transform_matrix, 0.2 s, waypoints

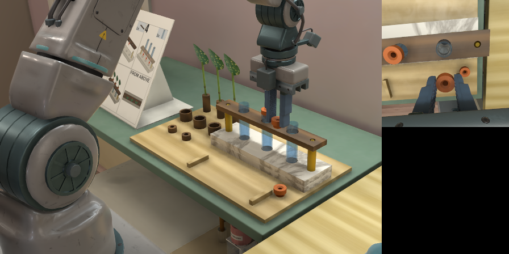R 575 75 156, 0 0 -100, -2 -100 0, 25. Camera -136 -553 624, 55 70 -45, 77 -64 -7
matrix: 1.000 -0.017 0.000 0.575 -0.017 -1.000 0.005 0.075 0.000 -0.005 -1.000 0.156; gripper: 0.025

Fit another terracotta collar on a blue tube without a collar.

matrix: 1.000 -0.018 0.010 0.611 -0.018 -1.000 -0.003 0.071 0.010 0.002 -1.000 0.161; gripper: 0.000
